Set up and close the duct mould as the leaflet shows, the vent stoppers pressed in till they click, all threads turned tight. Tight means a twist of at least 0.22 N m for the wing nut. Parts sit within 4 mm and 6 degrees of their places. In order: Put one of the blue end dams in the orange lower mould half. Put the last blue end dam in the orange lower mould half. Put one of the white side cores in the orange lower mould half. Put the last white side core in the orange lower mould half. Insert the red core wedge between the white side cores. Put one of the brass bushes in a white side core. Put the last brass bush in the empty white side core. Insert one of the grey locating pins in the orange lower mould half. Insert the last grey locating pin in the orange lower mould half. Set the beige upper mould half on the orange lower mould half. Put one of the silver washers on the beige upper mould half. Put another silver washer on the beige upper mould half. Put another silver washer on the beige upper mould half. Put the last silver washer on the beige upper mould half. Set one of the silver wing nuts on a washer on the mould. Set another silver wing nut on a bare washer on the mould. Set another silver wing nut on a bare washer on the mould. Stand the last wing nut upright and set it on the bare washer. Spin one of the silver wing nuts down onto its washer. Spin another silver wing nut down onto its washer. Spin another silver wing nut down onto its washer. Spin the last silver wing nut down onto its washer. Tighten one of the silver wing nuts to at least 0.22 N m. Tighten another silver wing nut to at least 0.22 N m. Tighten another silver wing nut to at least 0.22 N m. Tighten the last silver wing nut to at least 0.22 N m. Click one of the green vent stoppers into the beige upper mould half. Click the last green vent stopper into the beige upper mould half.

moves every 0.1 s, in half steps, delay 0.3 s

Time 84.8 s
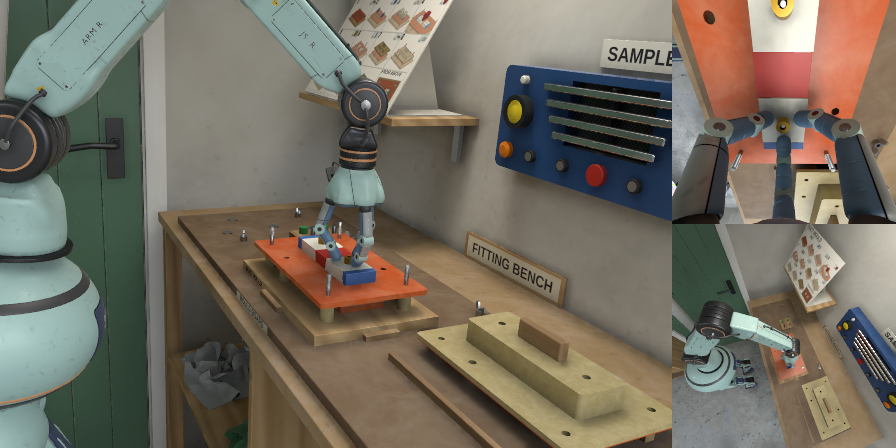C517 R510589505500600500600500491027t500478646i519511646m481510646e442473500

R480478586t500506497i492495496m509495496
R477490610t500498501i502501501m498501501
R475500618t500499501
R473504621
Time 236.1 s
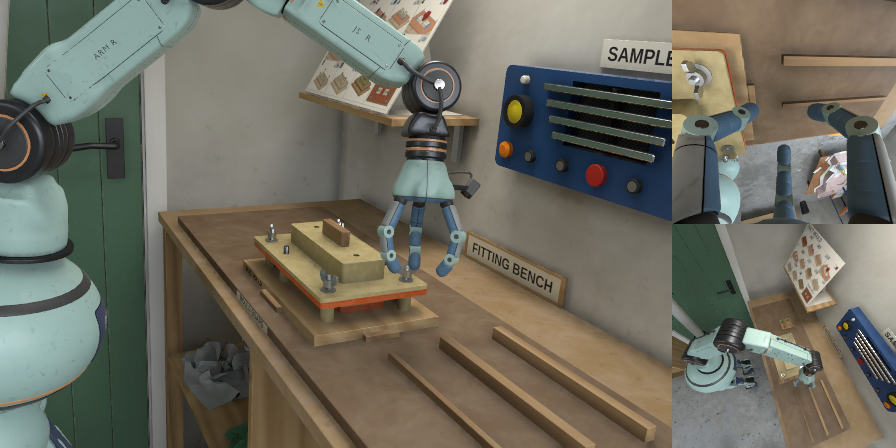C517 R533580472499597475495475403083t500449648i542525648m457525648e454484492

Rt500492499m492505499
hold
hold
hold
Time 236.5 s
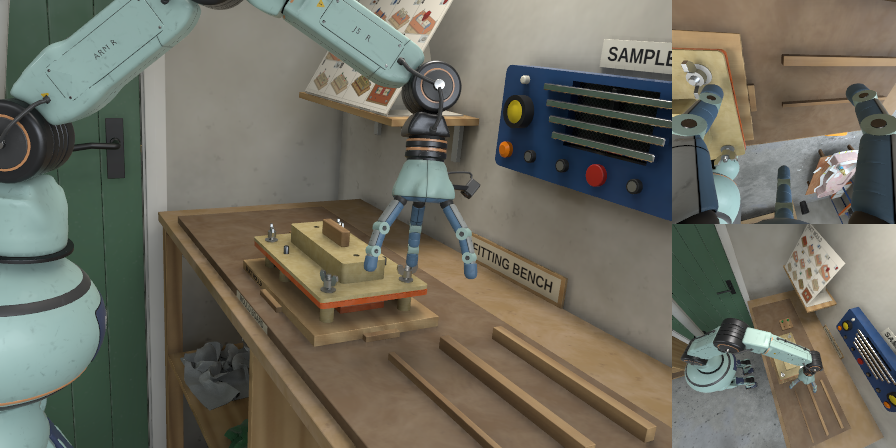C517 R533580472499597475495475403142t500420647i571541647m430541647e454484492

R500508500
R500516500
R500520500
R500518500
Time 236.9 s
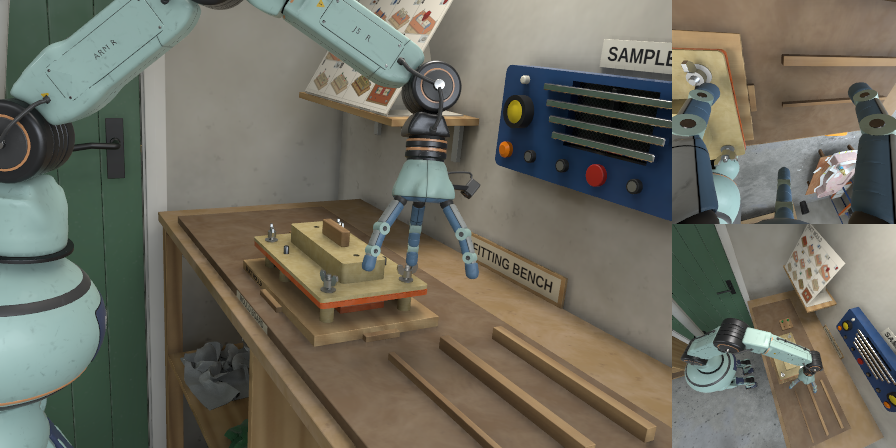C517 R533580472499597475495475403142t500418646i571541647m429541647e455484492

hold
hold
R500500500
hold
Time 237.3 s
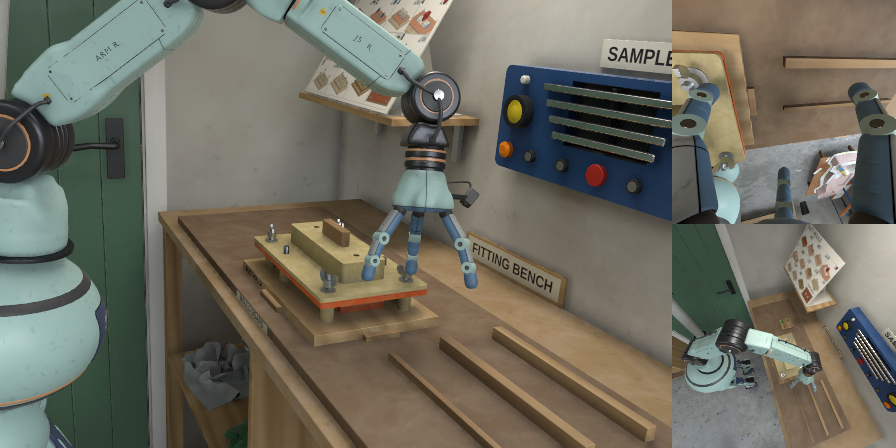C517 R533584472499597475495475403142t500418646i571541647m429541647e456485492

R498500500
R490500500
R481500505
R473500514
R472500522
R483500534
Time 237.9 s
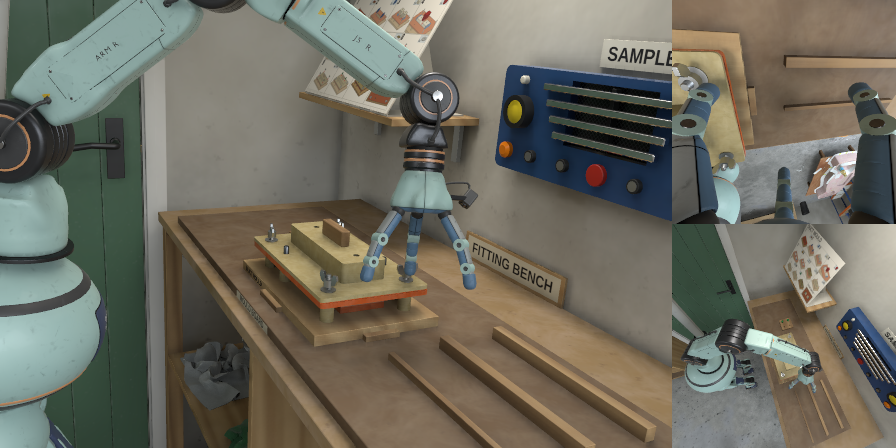C517 R531584472499597475495475403142t500418646i571541647m429541647e454483492

R498500540
R517500533t500496499
R533502521500500500500
R540502506t500495499
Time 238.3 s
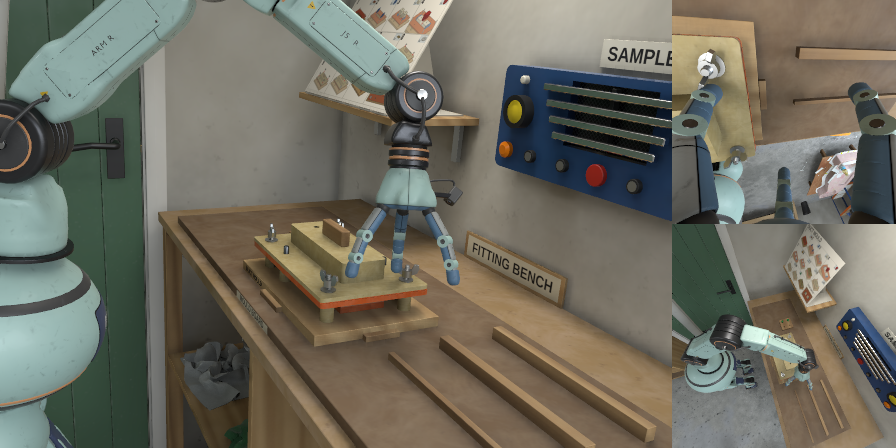C517 R527584477499597474495474403142t500421647i571541647m429541647e452481495

R540502492t500496499
R532500475t500497499
R522500465
R500500464t500502500
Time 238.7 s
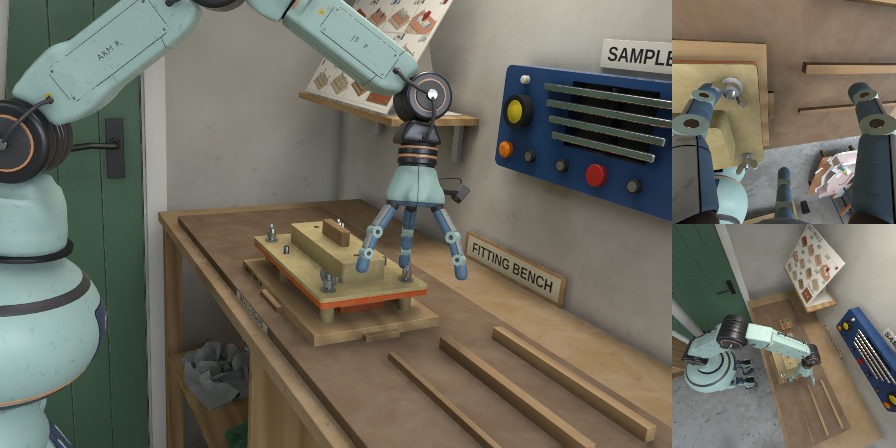C517 R534584481499597474496474403142t500416646i571541647m429541647e457486496

R483500465t500504501
R469500477t500506502
R461500492t500507503
R458500508t500507503
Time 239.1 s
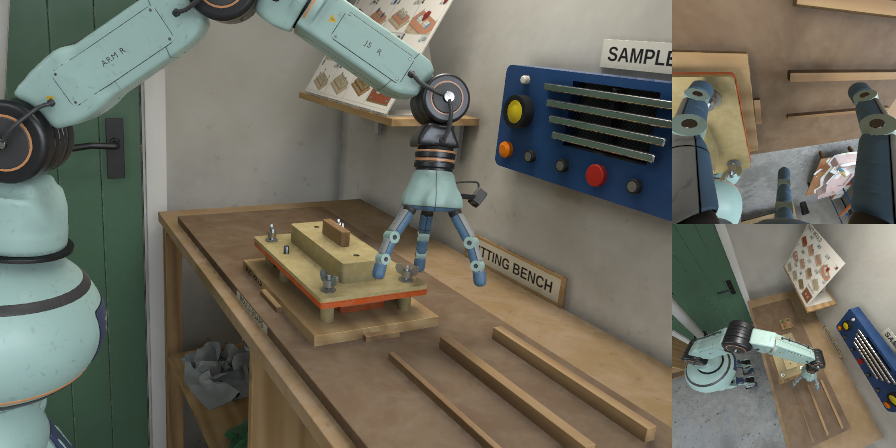C517 R536584474499597475495475403142t500412644i571541647m429541647e457487493

R464500521t500505502
R478500535
R495502542
R517502533t500496499
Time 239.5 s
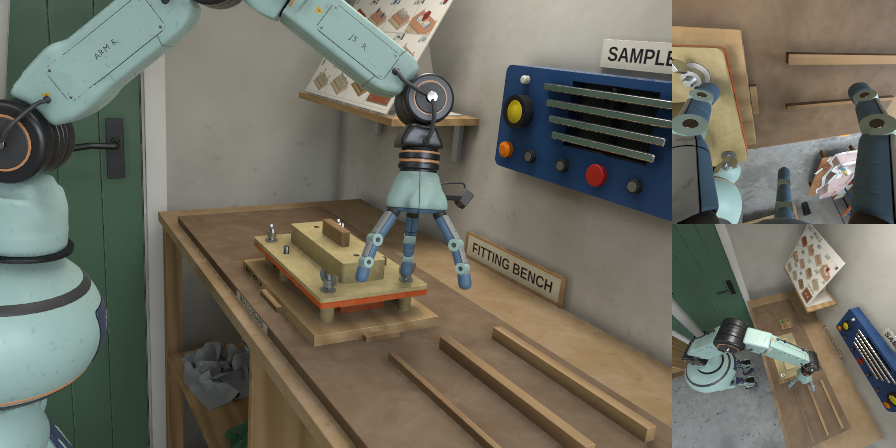C517 R529584473499597474494474404142t500421648i571541647m429541647e453482493

R533500521t500494498
R540500506t500493497
R539500494
R532502477t500496498
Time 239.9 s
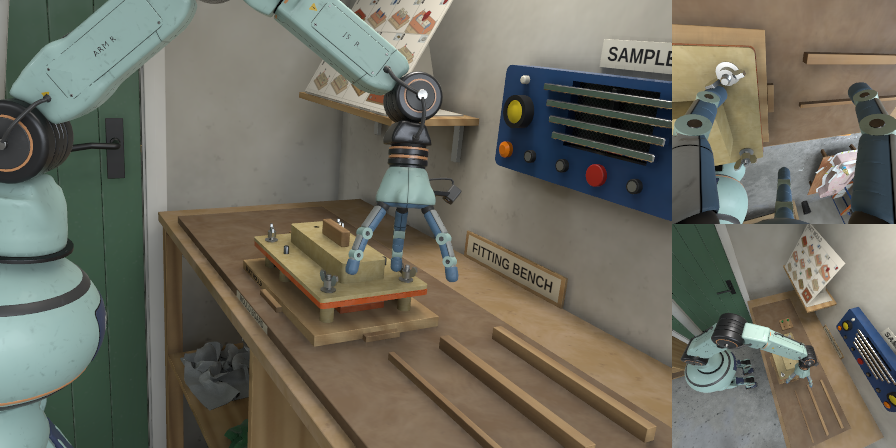C517 R529584480499597474495474404142t500423649i571541647m429541647e454484496

R522502465
R502502462
R483500465t500503502
R469500477t500505503
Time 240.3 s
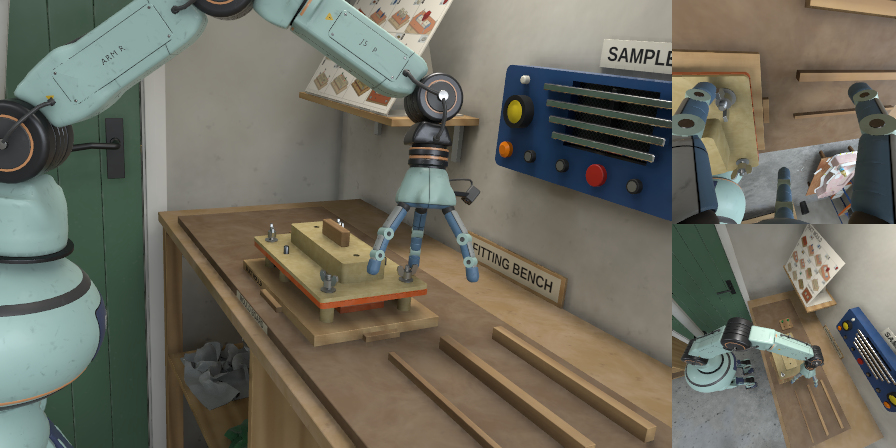C517 R536584478499597474496474403142t500414645i571541647m429541647e458488494

R463500492t500507503
R458500508t500507503
R464500521t500503501
R478500535
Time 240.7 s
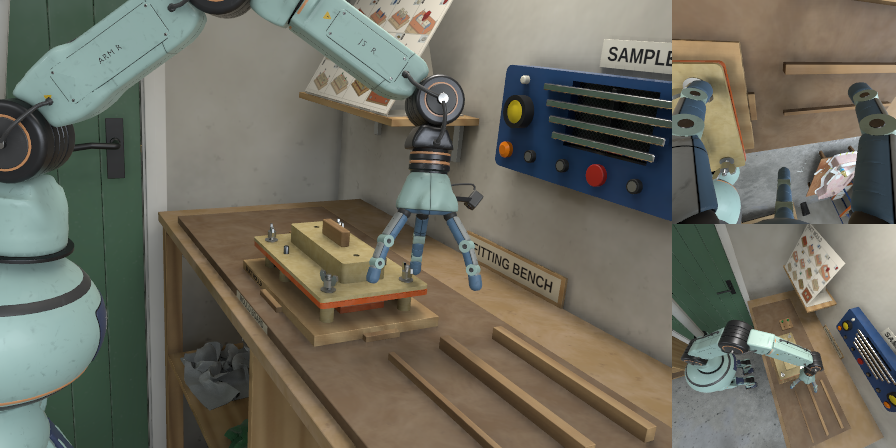C517 R533584472499597475494475403142t500414645i571541647m429541647e455484492

R495500542
R517500535t500496499
R531502523t500495498
R537502508t500494498
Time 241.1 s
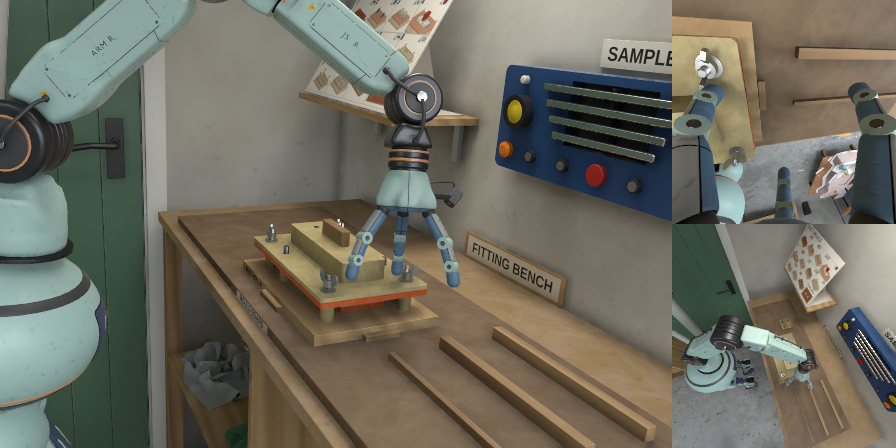C517 R527584477499597474495474404142t500422648i571541647m429541647e452481495

R539500494t500494497
R534500479
R526500466
R504502460
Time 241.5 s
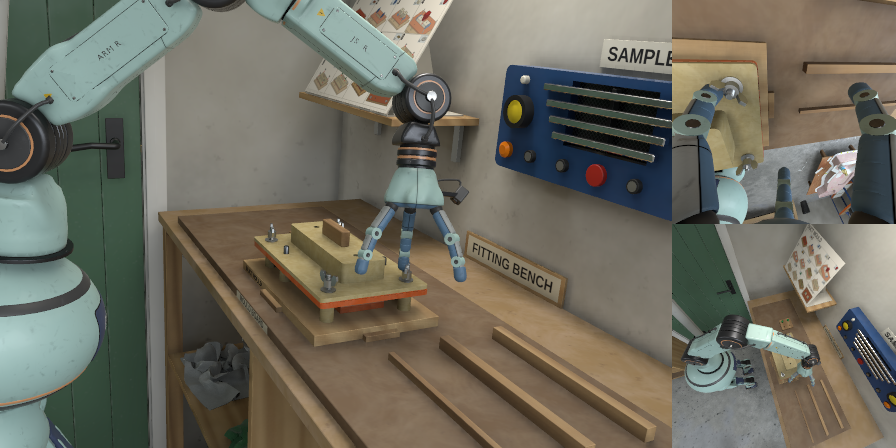C517 R533585481499597474496474403142t500418647i571541647m429541647e457486496

R485500465t500504502
R469500477t500505503
R461500492t500507503
R459502506t500507503
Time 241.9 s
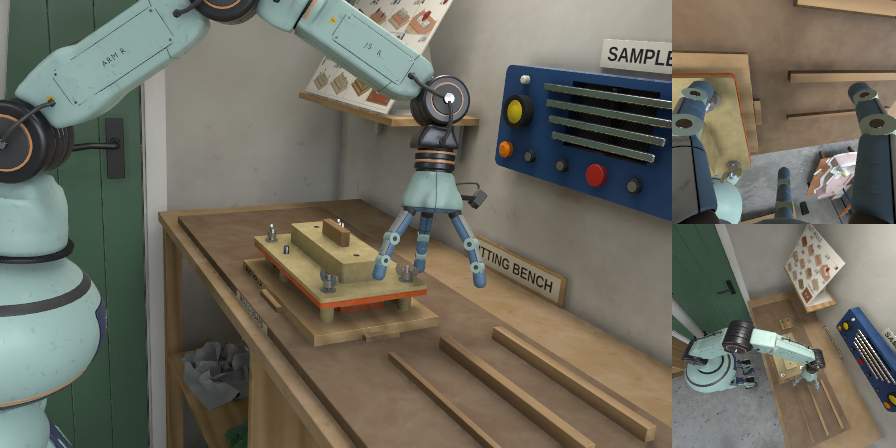C517 R536585474499597475495475403142t500412644i571541647m429541647e458487493

R465500519
R479500533
R493500541
R515500535t500497499
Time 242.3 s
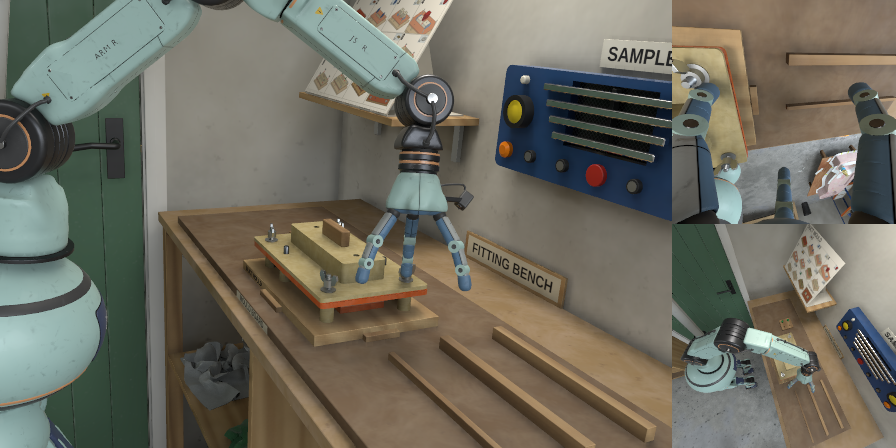C517 R529585473499597474494474404142t500421648i571541647m429541647e453482493

R530500525t500495498
R537502510t500494497
R539502494t500493497
R536502479t500495498
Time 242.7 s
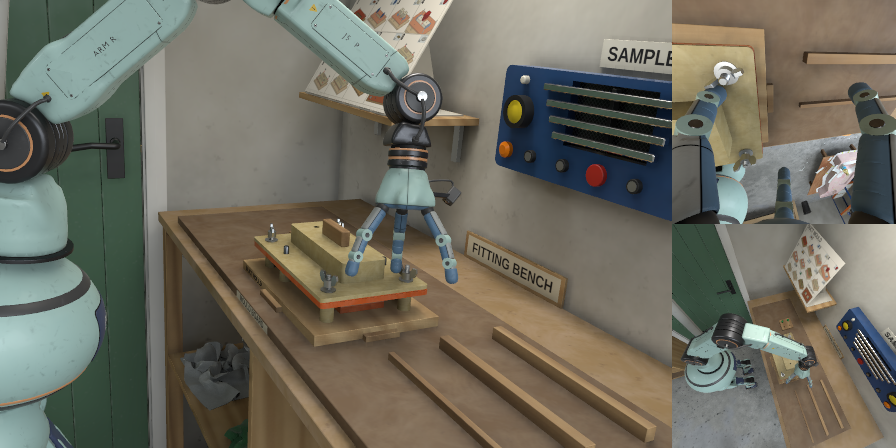C517 R529585480499597474495474404142t500424649i571541647m429541647e454484496

R526500466
R506500460
R486500463t500503501
R470500475t500505502
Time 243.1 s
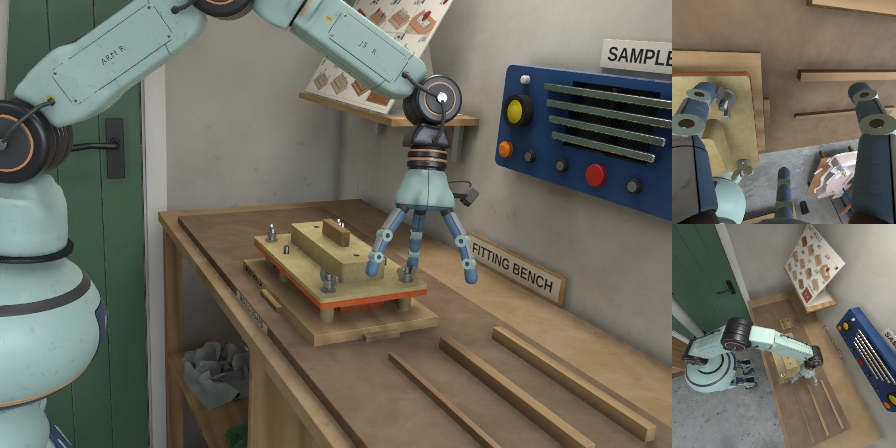C517 R536585479499597474496474403142t500414645i571541647m429541647e458488494

R463500490t500506503
R461500504t500506503
R465500515t500505502
R478500513
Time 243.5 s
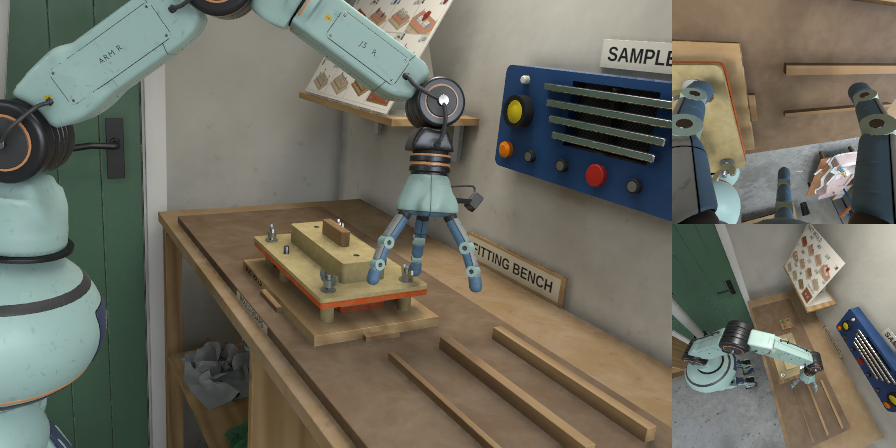C517 R533585472499597475495475403142t500414645i571541647m429541647e455485492

hold
Rt500497499
R502500502t500496499
R499500504t500495499
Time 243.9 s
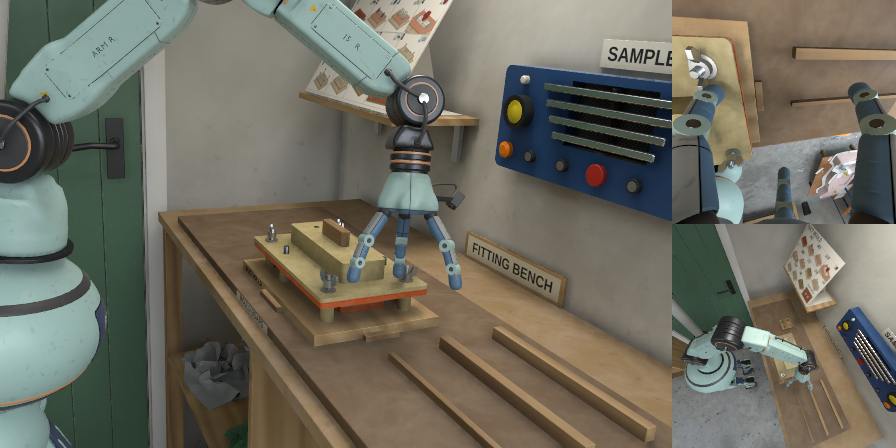C517 R527585474499597474495474404142t500422648i571541647m429541647e453482493

R496500514t500495498
R493500521t500494497
R496500515t500493497
hold
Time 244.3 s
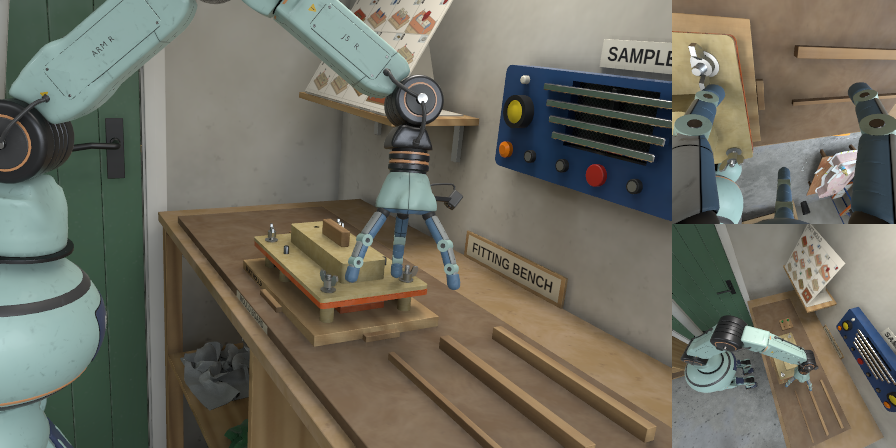C517 R527585475499597474495474403142t500422648i571541647m429541647e452481494

Rt500491497
Rt500492497
R499500504t500492496
Rt500492496
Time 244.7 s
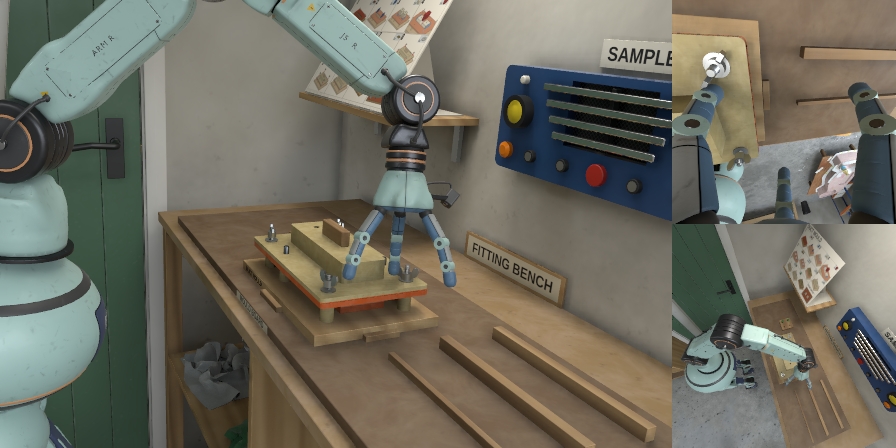C517 R526585476499597474495474404142t500421648i571541647m429541647e452481494

Rt500491496
R500498502
R503494496
R504484490t500491497
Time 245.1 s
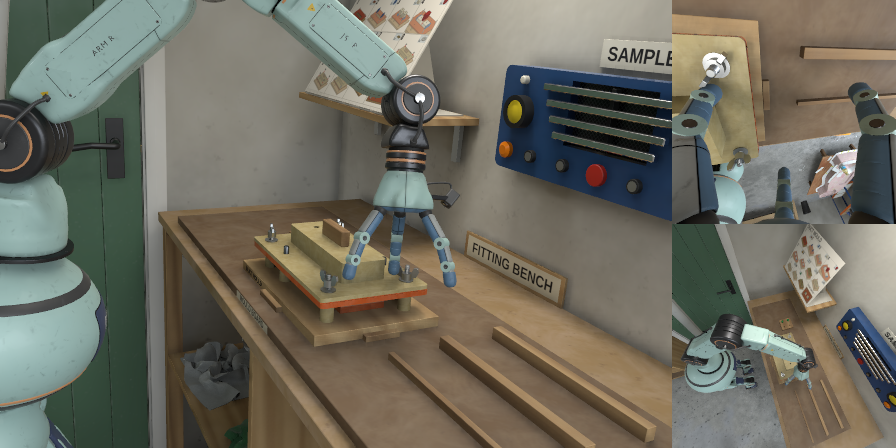C517 R526585476499597474495474404142t500420647i571541647m429541647e452481494

R496460489502506500500
R481440493502516498500
R446456494504536499500t500502501
R412484490504556499500t500506502
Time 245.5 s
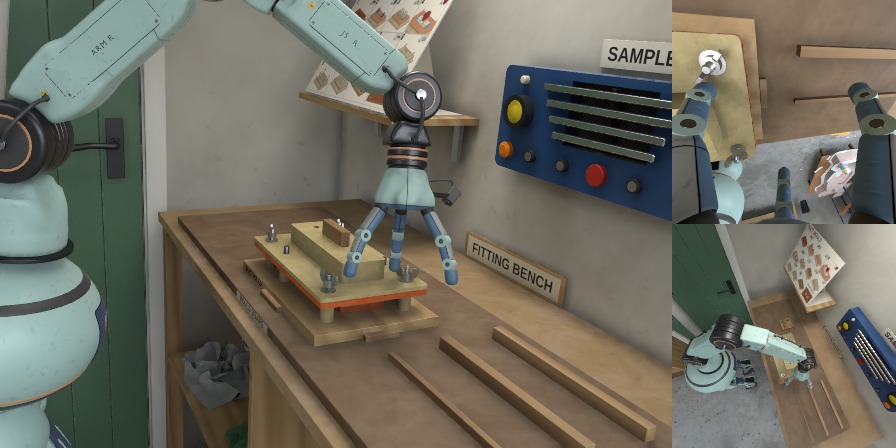C517 R526581475498597474494474404142t500412644i571541647m429541647e451480494

R399504488504564501500t500507503
R394506489502568500500
R392506489500570502500t500502501
R392508489499570504500
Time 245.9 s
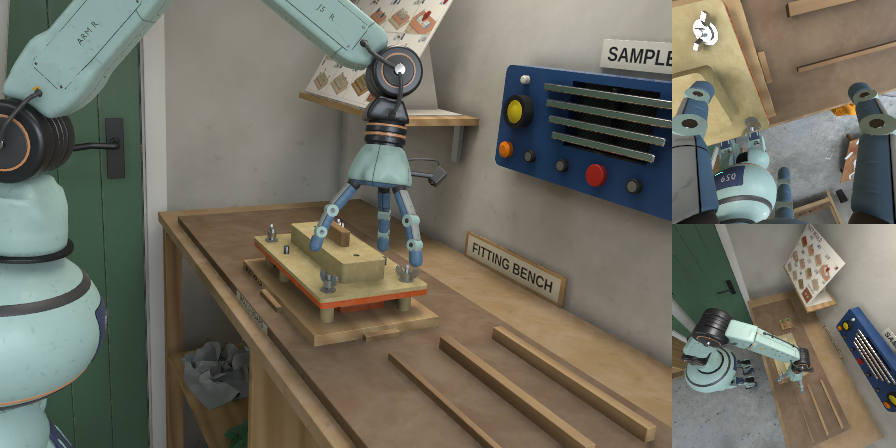C517 R510576473491597479460477411142t500416646i571541647m429541647e441471492

R403512489499564506500
R416516491497554506500
R444528495497536504500
R476536498497516504500
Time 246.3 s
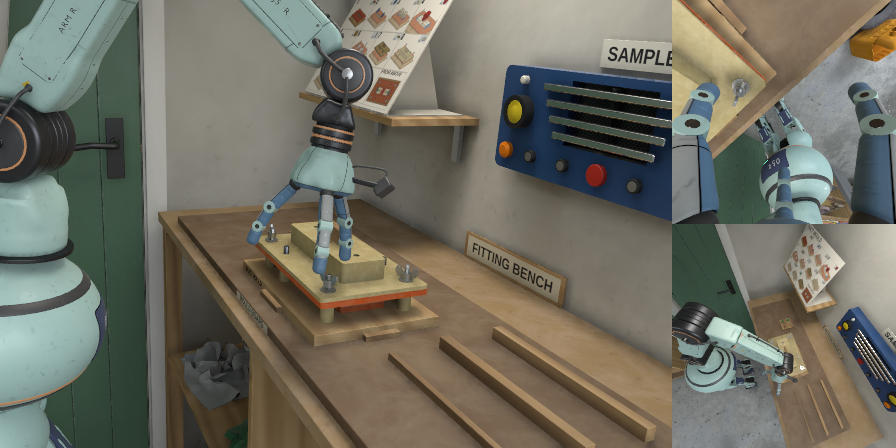C517 R487578471481597486422477442142t500418647i571541647m429541647e431465491

R494526499
hold
hold
hold
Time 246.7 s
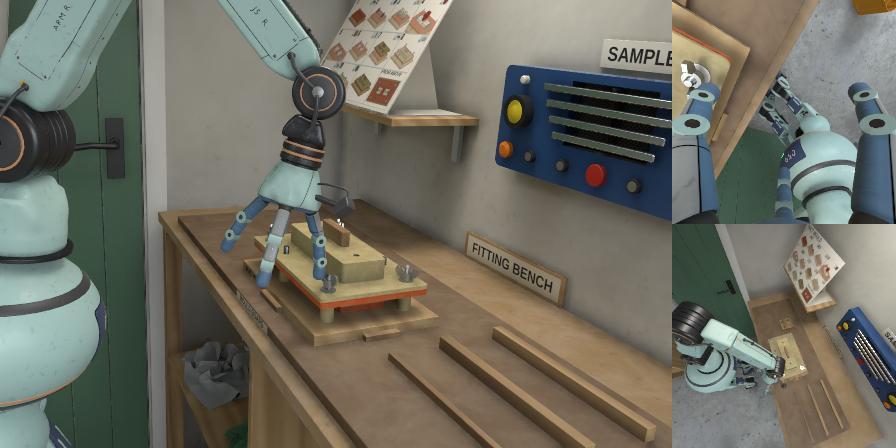C517 R480584470477597488414474456142t500418647i571541647m429541647e431465490

R498500510
R499500520
R503500531
R513500534
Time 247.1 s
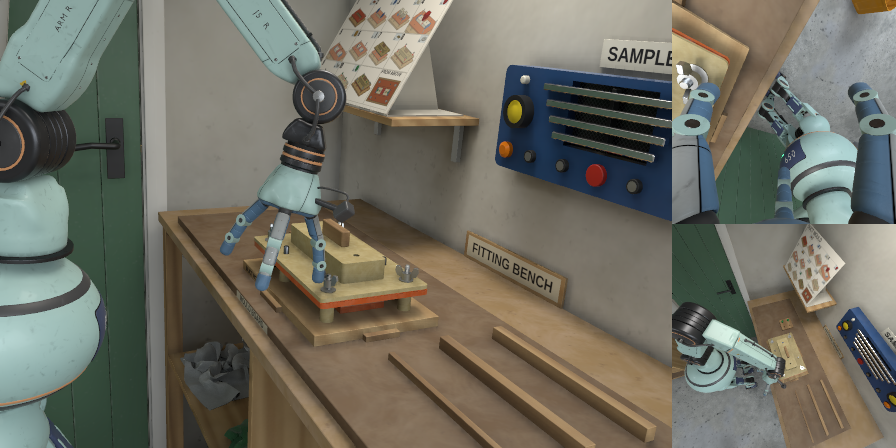C517 R479584471477597488414474456142t500418647i571541647m429541647e431465490

R527502524
R539502510t500498499
R538502492t500496498
R530500474t500495498
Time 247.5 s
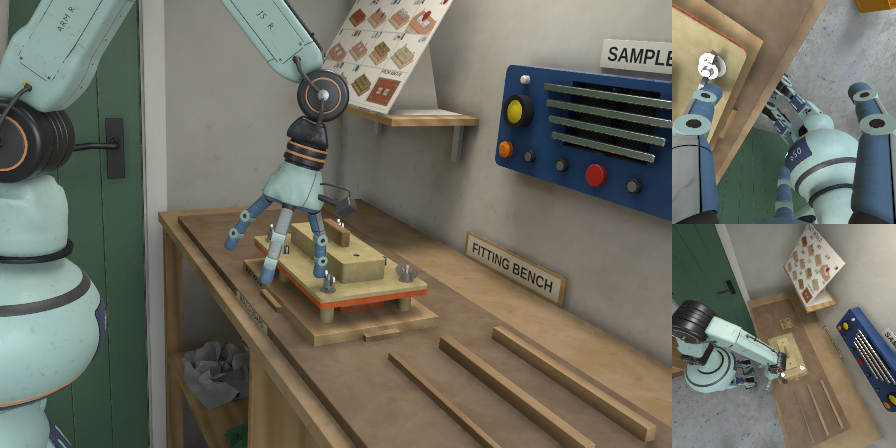C517 R482584477477596488414474456142t500421648i571541647m429541647e433466492

R518500464t500495498
R504500460t500496498
R486500463
R472500471t500501500
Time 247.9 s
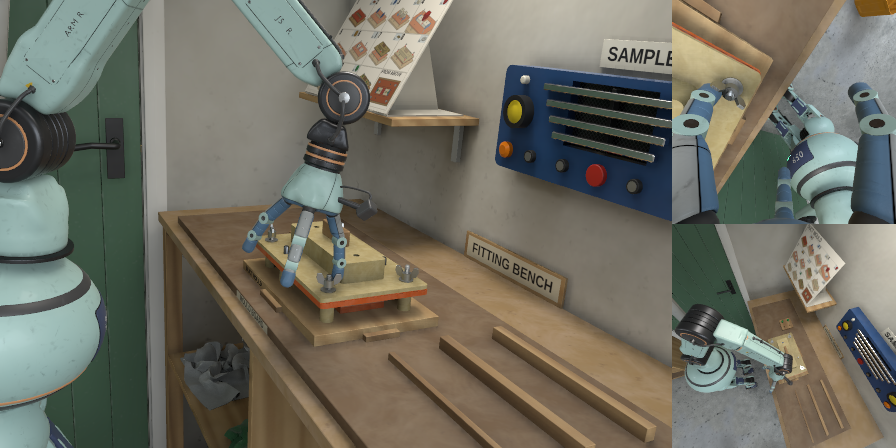C517 R488584473477596488414474456142t500417646i571541647m429541647e437468490

R465500488t500503501
R462500508t500505502
R470500524t500506503
R483500534t500507503
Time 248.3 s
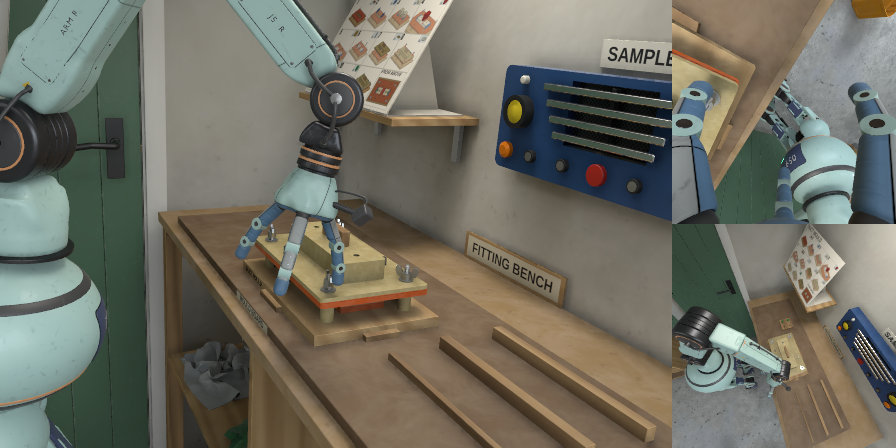C517 R483584468477597488414474456142t500413644i571541647m429541647e434466488

R496502540t500506503
R508502540
R526500530
R538500514t500497499
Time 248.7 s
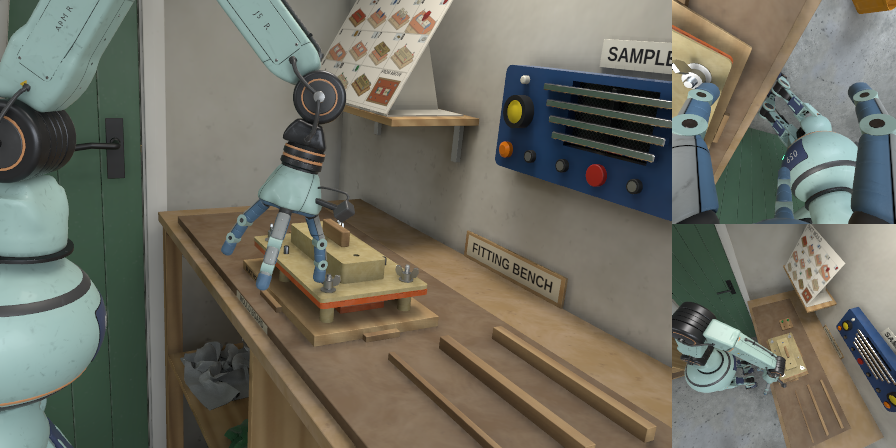C517 R479584474477597488414474457142t500421648i571541647m429541647e431465491

R540502492t500495498
R530500476t500493497
R520500465t500493497
R506500460t500495498
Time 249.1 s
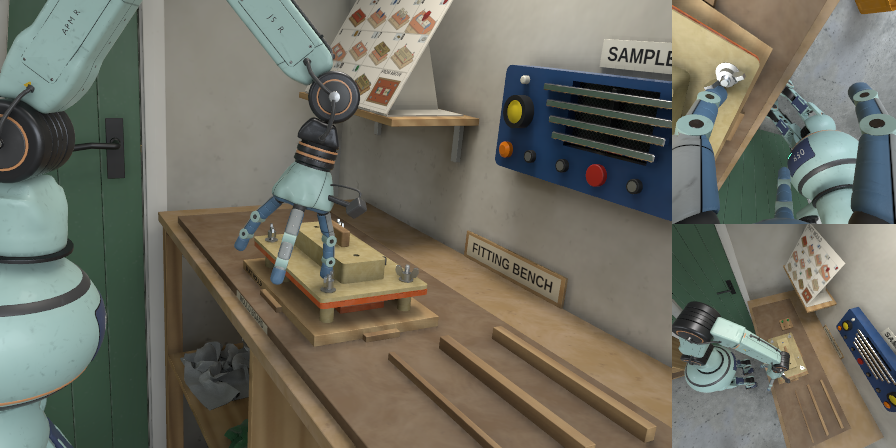C517 R486584477476596488414473456142t500423649i571541647m429541647e435467492

R488500462
R472502469
R464500486t500503501
R463500506
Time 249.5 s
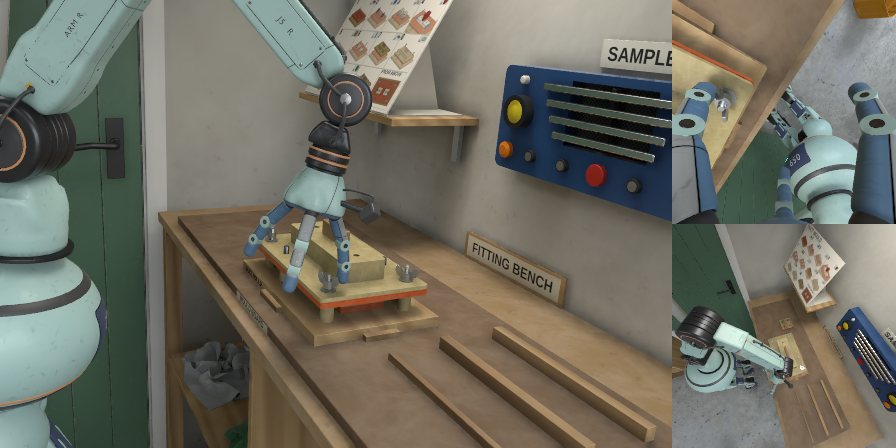C517 R487584470477597488414474455142t500414645i571541647m429541647e436468489

R470500524t500506503
R481500533t500507503
R494500540
R508500540t500503501
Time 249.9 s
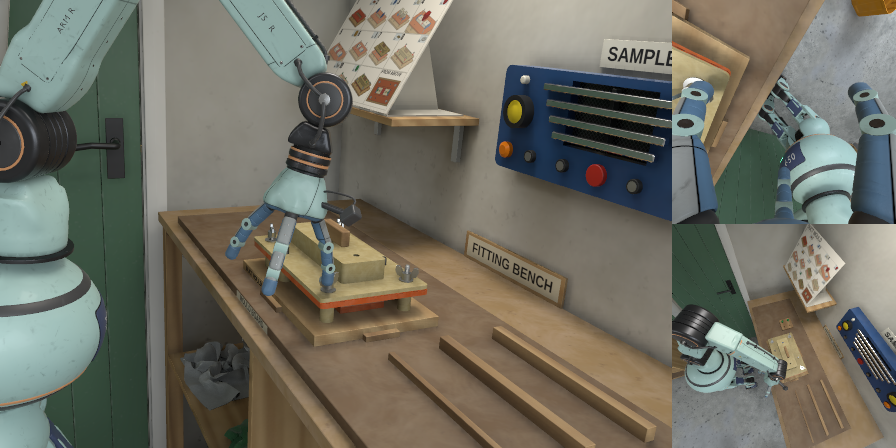C517 R480584470477597488414474457142t500415645i571541647m429541647e432465489

R526500528
R538502514t500498499
R539502494t500496499
R532502477t500493498
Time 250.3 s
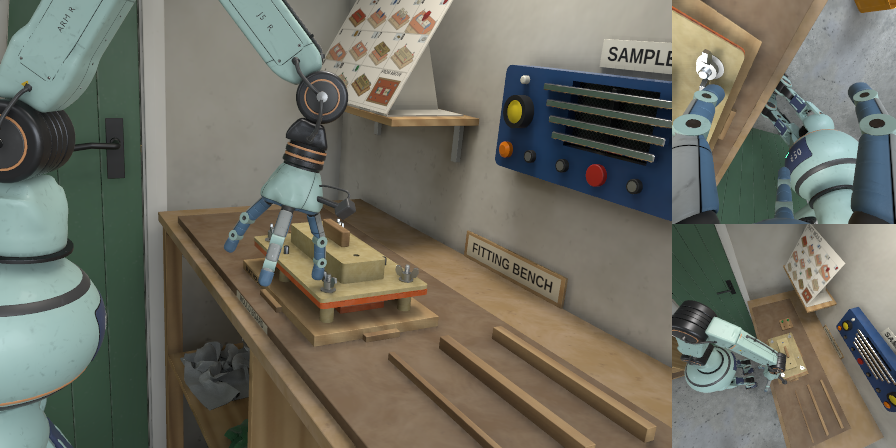C517 R481584477477596488414474457142t500423648i571541647m429541647e433466492

R519502467t500492497
R508500461t500494498
R490500460t500497499
R474500470
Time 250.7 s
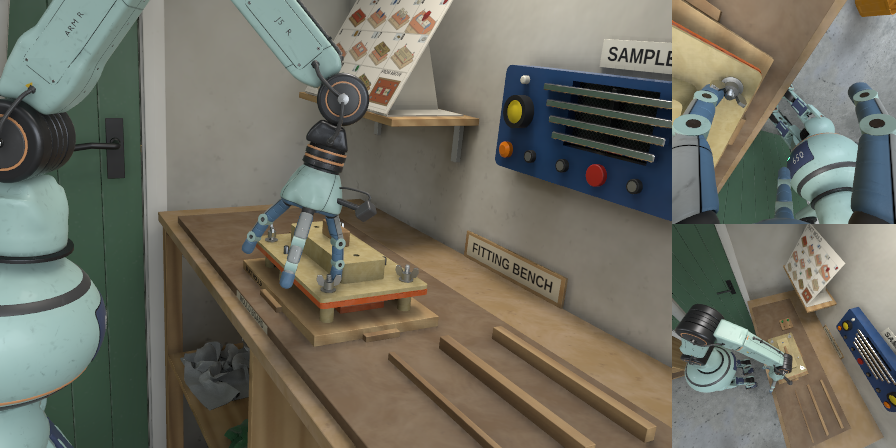C517 R488585474477596488414474455142t500418647i571541647m429541647e437468491

R464500486t500503501
R461500506t500505502
R468500521t500507502
R481500533t500507503
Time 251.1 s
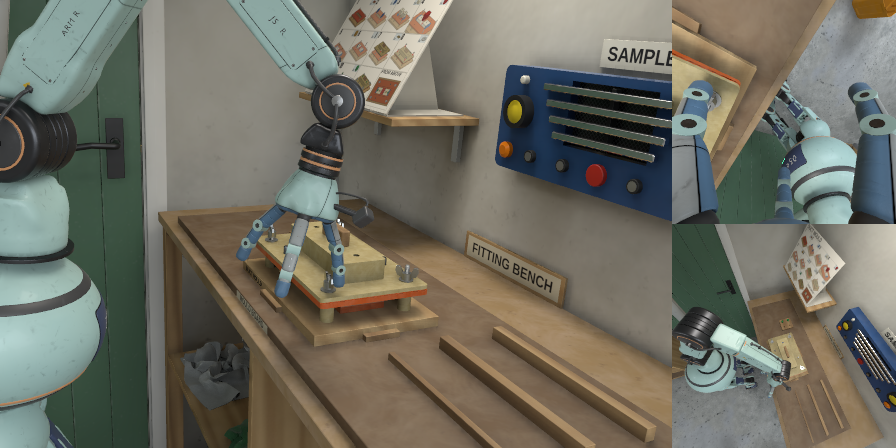C517 R484585468477597488414474456142t500412644i571541647m429541647e435467488

R493500541t500506502
R508500540
R526500530t500499499
R536502516t500496499
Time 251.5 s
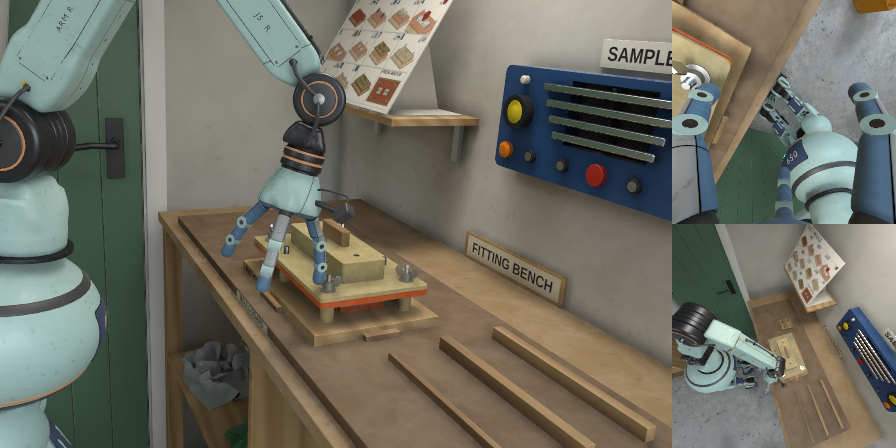C517 R479585474477597488414474457142t500421648i571541647m429541647e432465491

R537502494
R534500477t500493498
R519500467t500494498
R508502461t500495498
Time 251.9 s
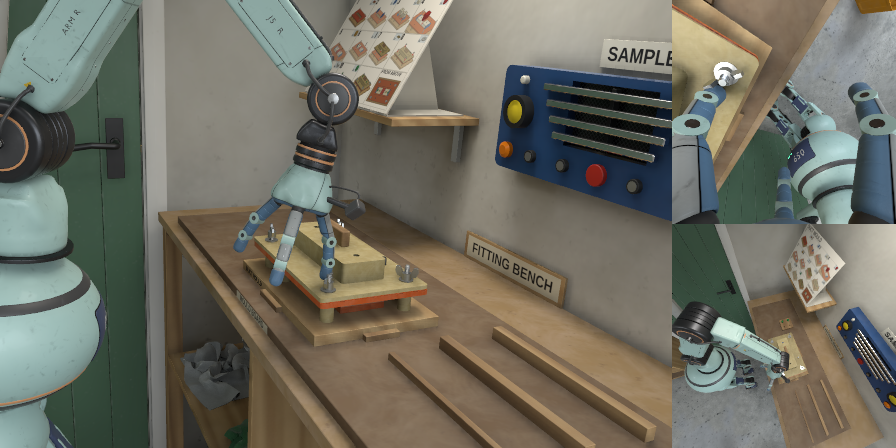C517 R486585476476596488414473456142t500421648i571541647m429541647e436467492

R490502462
R474500470
R466498486t500502501
R461500504t500504501
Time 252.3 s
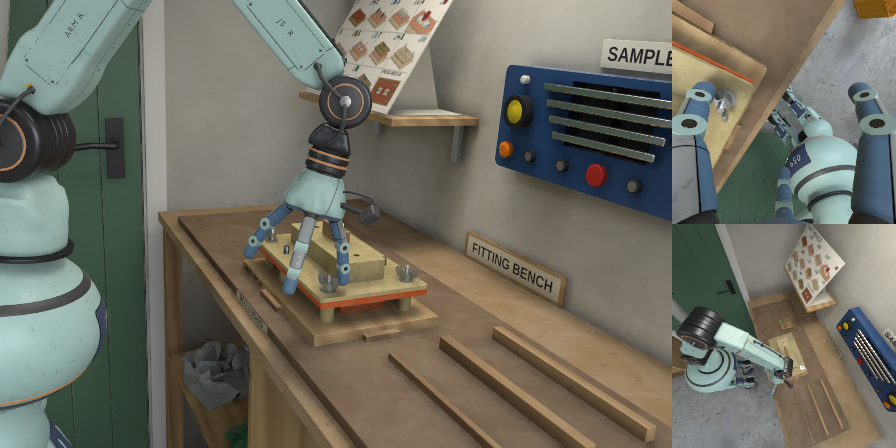C517 R487585470477597488414474455142t500414645i571541647m429541647e437468489

R468500521t500506502
R479500533t500507503
R492500539t500506503
R500500536t500504502
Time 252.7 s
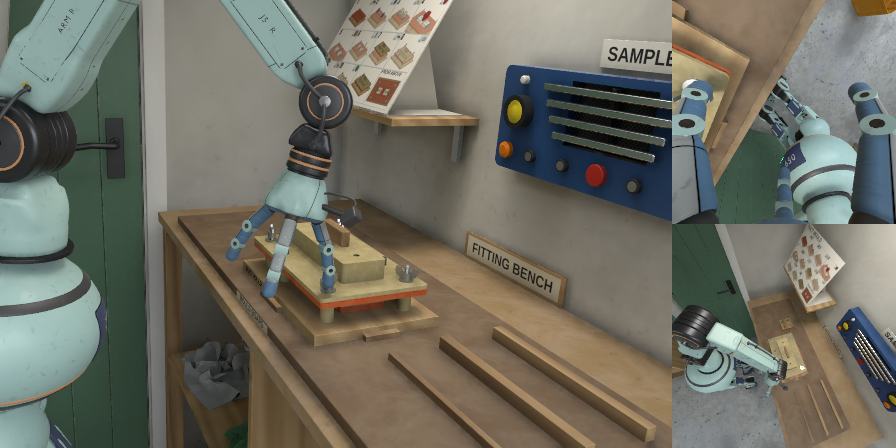C517 R480585469477597488414474456142t500414645i571541647m429541647e433465489

R506500523
Rt500498499
hold
Rt500496498
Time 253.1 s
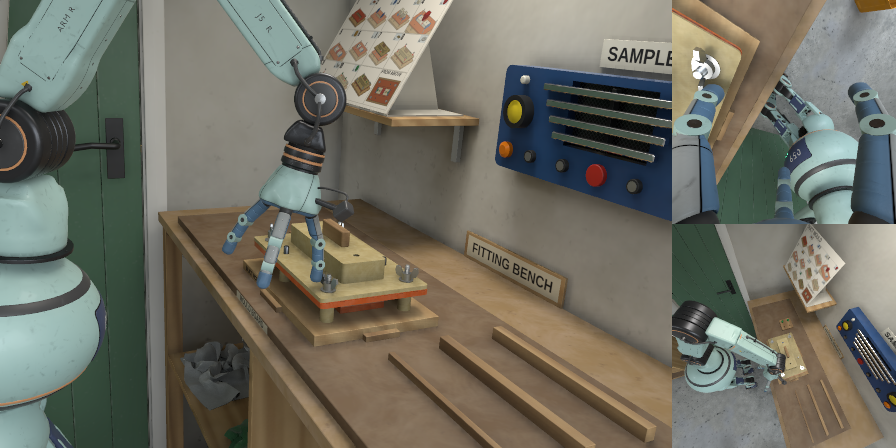C517 R480585476477597488414474457142t500422648i571541647m429541647e432465492

R502500502t500495498
R509500507t500494498
R516500513t500494498
R515500510
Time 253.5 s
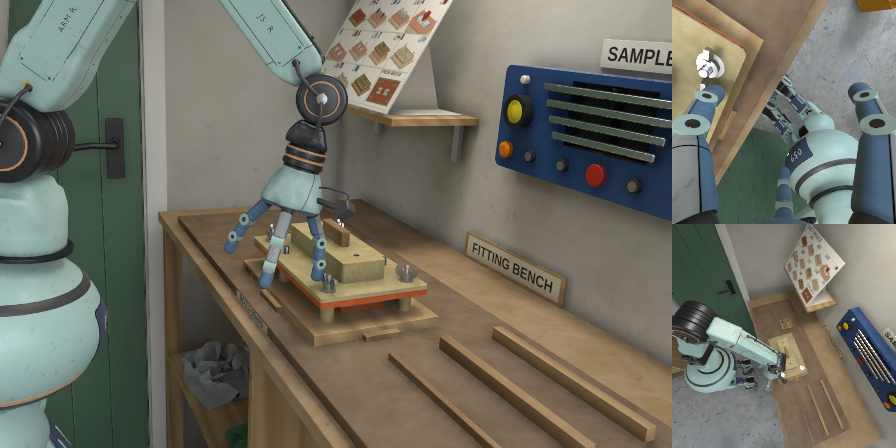C517 R480585476477596488414474456142t500422648i571541647m429541647e432465492

Rt500494497
Rt500493497
Rt500492497
R502498500t500492497
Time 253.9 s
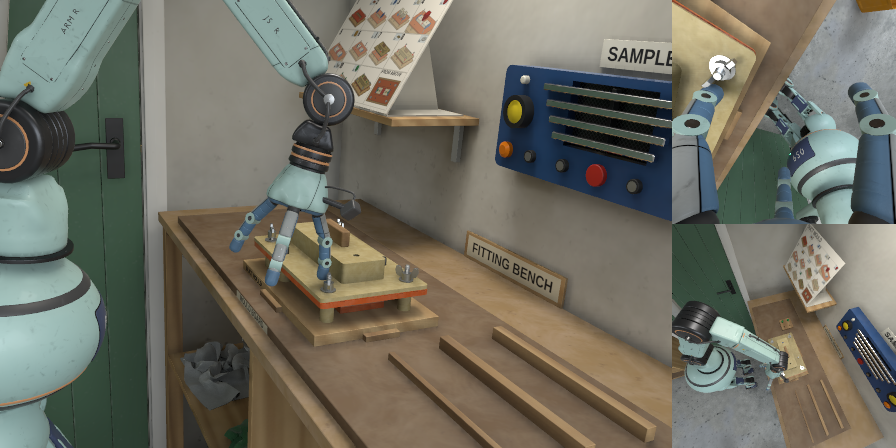C517 R482585478476596488414473456142t500421648i571541647m429541647e433466492

R496492497t500492497
R491482494502496498500t500492497
R493470509505482497500
R499466530507464495500t500501500
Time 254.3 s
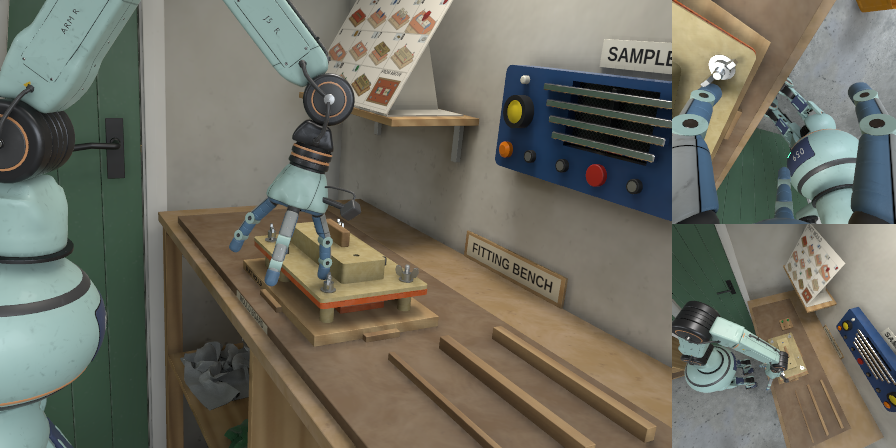C517 R481585478476596488414473456142t500417646i571541647m429541647e433466492

R502476549511444494500t500505502
R503490557511434494500t500505502
R505494559509428493500
R507496560509428495500
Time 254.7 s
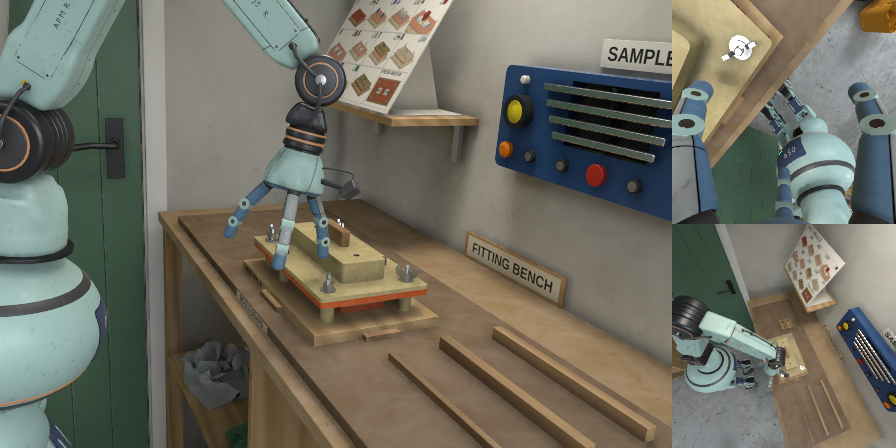C517 R481579483483598488428479434142t500415645i571541647m429541647e426462495

R506496562507428495500
R504498561505428495500
R504496561503428494500
R504496561501426494500
